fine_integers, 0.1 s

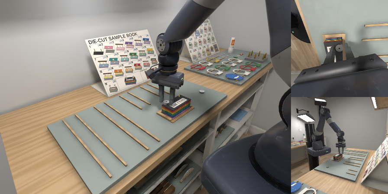R 449 114 77, 0 0 -100, 82 57 0, 32. Base. Camera -64 402 428, 81 -31 -50, -37 -93 -2
44921,11433,7689,14591,27790,25,3183,0,0,0

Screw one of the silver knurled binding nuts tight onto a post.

44941,11401,7635,7570,30471,21,3183,-8,4,-1
